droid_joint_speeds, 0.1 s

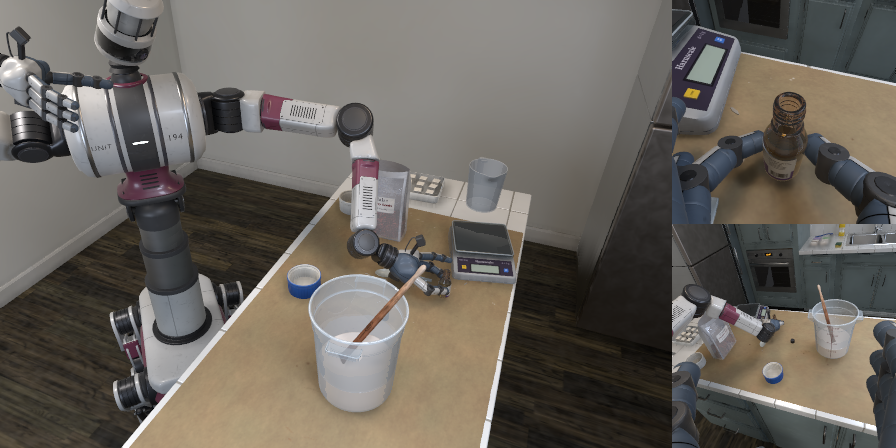R joints 147 68 84 134 -51 -37 104, 338 -71 547, 38 86 -33, 90 -42 -6, 126, tips 0 -75 145, 23 74 147, 0 74 147, -23 74 147. L joints 90 62 45 88 16 68 40, 560 644 38, 48 77 -42, 85 -53 0, 25, tips 0 23 144, 23 -79 145, 0 -20 146, -23 -79 145. Torso joints 309. Camera 1355 15 874, -77 32 -56, 38 93 1

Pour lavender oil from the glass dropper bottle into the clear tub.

[0.00, -0.01, 0.00, 0.00, 0.00, 0.00, 0.00, 0.00, 0.000, 0.000, 0.000, 0.000, 0.000, 0.000, 0.000, 0.000, 0.000, 0.000, 0.000, 0.000, 0.39, 0.25, -0.02, 0.34, 0.02, 0.07, -0.35, 0.92, 0.000, 0.000, 0.000, 0.000, 0.000, 0.000, 0.000, 0.000, 0.000, 0.000, 0.000, 0.000, 0.000]
